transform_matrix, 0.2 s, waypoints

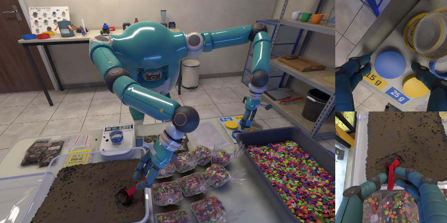R 693 -139 112, 9 -60 -80, -98 9 -18, 15, tips 0 -17 145, 12 15 147, -12 15 147. L 425 425 25, 1 0 -100, 59 -80 0, 78, tips 0 48 146, 12 -47 147, -12 -47 147. Base. Camera 1019 -131 576, -80 19 -56, 24 97 -1
right matrix: -0.182 -0.979 0.088 0.693 -0.796 0.095 -0.597 -0.139 0.577 -0.179 -0.797 0.112; gripper: 0.015; thumb: 0.000 -0.017 0.145; index: 0.012 0.015 0.147; middle: -0.012 0.015 0.147
left matrix: 0.805 0.594 0.005 0.425 0.594 -0.805 -0.002 0.425 0.003 0.005 -1.000 0.025; gripper: 0.078; thumb: 0.000 0.048 0.146; index: 0.012 -0.047 0.147; middle: -0.012 -0.047 0.147
base: 0.000 0.000 0.000

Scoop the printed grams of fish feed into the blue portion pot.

right matrix: -0.183 -0.979 0.088 0.692 -0.796 0.095 -0.597 -0.139 0.577 -0.179 -0.797 0.112; gripper: 0.006; thumb: 0.000 -0.013 0.145; index: 0.012 0.011 0.147; middle: -0.012 0.011 0.147
